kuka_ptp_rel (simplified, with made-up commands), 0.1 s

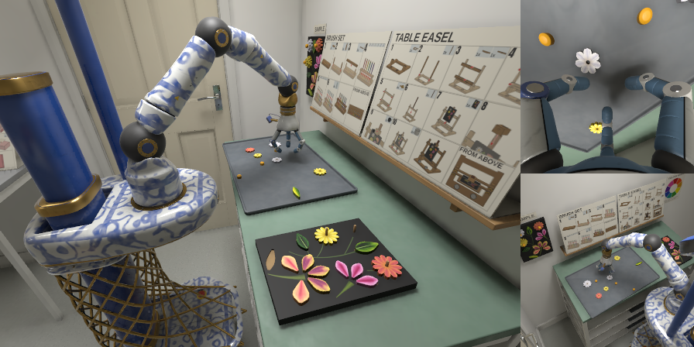R joints -23 40 5 87 -4 53 18, 531 227 55, -1 0 -100, 98 19 -1, 56, tips 0 -36 138, 31 18 138, -31 18 138. Torso joints 528. Base. Camera 260 -673 470, 14 86 -49, 98 -20 -6

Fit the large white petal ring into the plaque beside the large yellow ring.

PTP_REL {A1 -2.47, A2 1.70, A3 0.05, A4 -3.42, A5 -0.09, A6 1.72, A7 2.37}
GRIP(56.4)
